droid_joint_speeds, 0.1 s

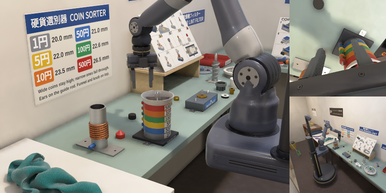R joints 14 36 88 0 57 -138, 497 -108 177, -1 0 -100, -83 -56 1, 54. Torso joints 518. Base. Camera -88 1067 586, 41 -85 -33, -90 -44 -1

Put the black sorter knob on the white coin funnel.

[0.10, 0.58, -0.46, -0.04, -0.16, 0.00, 0.51, 0.000, 0.000, 0.000, 0.00]
